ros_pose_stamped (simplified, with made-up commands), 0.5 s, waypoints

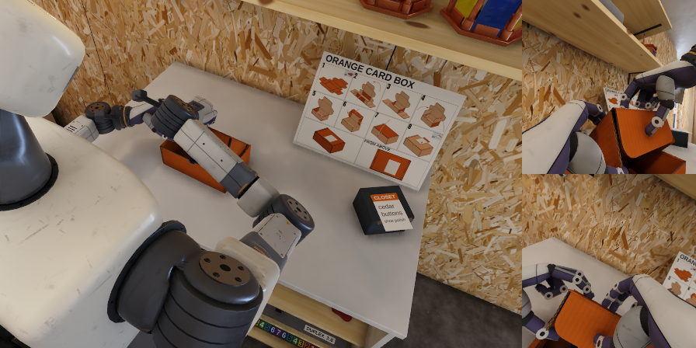R 521 157 159, 20 22 -95, 97 6 22, 38, tips 14 16 124, 23 69 125, 6 70 125, -10 40 64, -22 40 58. L 522 214 123, 14 -91 -38, -77 14 -62, 64, tips 15 -7 124, 23 -86 126, 5 -86 125, -10 -43 56, -22 -42 51. Base. Camera -32 -313 823, 58 27 -77, 50 -86 8
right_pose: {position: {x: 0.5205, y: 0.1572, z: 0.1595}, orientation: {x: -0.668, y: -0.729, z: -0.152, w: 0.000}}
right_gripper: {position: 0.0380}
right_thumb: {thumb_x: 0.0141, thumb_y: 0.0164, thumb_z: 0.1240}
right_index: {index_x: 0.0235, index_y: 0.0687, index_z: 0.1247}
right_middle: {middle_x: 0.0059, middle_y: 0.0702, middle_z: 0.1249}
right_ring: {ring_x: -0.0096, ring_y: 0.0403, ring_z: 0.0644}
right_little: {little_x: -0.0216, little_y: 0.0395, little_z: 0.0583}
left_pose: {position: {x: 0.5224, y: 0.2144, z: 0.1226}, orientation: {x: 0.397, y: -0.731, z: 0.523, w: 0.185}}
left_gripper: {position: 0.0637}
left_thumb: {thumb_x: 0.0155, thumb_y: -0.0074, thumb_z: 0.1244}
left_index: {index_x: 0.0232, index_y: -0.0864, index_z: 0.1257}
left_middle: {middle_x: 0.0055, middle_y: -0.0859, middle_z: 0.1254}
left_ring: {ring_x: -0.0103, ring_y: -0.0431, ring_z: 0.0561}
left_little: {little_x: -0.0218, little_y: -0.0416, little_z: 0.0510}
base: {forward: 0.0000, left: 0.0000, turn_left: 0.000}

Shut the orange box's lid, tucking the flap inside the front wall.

right_pose: {position: {x: 0.5205, y: 0.1570, z: 0.1553}, orientation: {x: -0.677, y: -0.719, z: -0.160, w: -0.010}}
right_gripper: {position: 0.0230}
right_thumb: {thumb_x: 0.0158, thumb_y: 0.0224, thumb_z: 0.1237}
right_index: {index_x: 0.0234, index_y: 0.0675, index_z: 0.1245}
right_middle: {middle_x: 0.0058, middle_y: 0.0671, middle_z: 0.1239}
right_ring: {ring_x: -0.0096, ring_y: 0.0403, ring_z: 0.0614}
right_little: {little_x: -0.0215, little_y: 0.0395, little_z: 0.0561}
left_pose: {position: {x: 0.5228, y: 0.2141, z: 0.1228}, orientation: {x: 0.396, y: -0.733, z: 0.521, w: 0.186}}
left_gripper: {position: 0.0499}
left_thumb: {thumb_x: 0.0141, thumb_y: -0.0140, thumb_z: 0.1249}
left_index: {index_x: 0.0232, index_y: -0.0820, index_z: 0.1258}
left_middle: {middle_x: 0.0059, middle_y: -0.0791, middle_z: 0.1245}
left_ring: {ring_x: -0.0107, ring_y: -0.0426, ring_z: 0.0556}
left_little: {little_x: -0.0214, little_y: -0.0415, little_z: 0.0510}
base: {forward: -0.0001, left: 0.0007, turn_left: 0.000}
